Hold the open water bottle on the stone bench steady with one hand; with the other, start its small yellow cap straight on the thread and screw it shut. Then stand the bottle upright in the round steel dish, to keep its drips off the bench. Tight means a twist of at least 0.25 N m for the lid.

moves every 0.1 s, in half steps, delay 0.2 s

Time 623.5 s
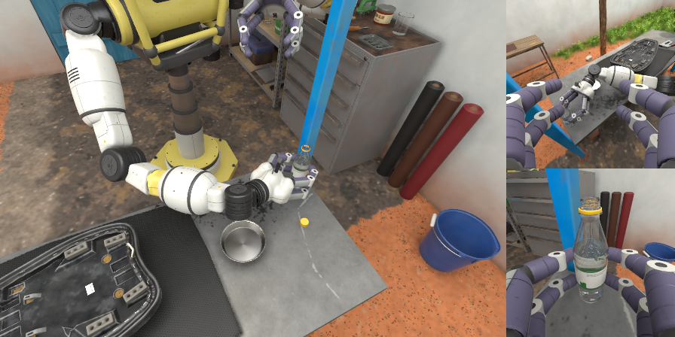C548 R552693420567531568571500430051t529462735i529539734m471539735r471461734e391684414 L516597467487546412403512520109t529567734i529432734m471432734r471567734e608613605

Rm500482495
hold
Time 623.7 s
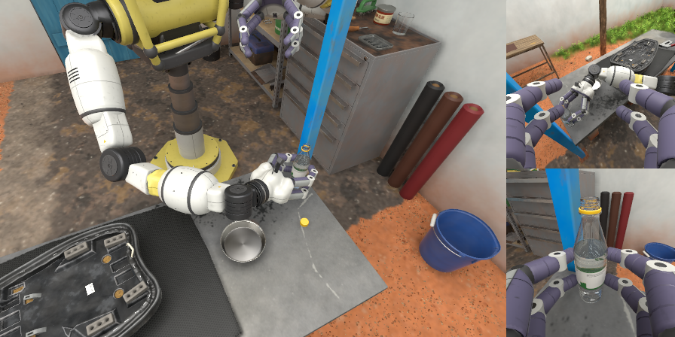C548 R552693420567531568571500430050t529463734i529538734m471538734r471462734e391684414 L516597467487546412403512520109t529567734i529432734m471432734r471567734e608613605

R500498500
R496494499500502500500
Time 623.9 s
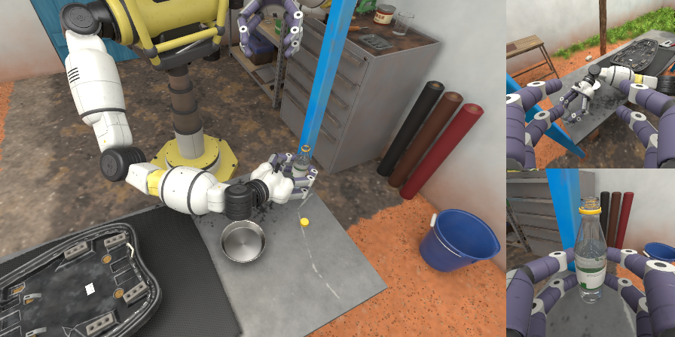C548 R552693420567531568571500430049t529463734i529538734m471538734r471462734e391684414 L516597467487546412403512520109t529567734i529432734m471432734r471567734e608613605

R488488498500504500500e485510503
R477482494501508498500
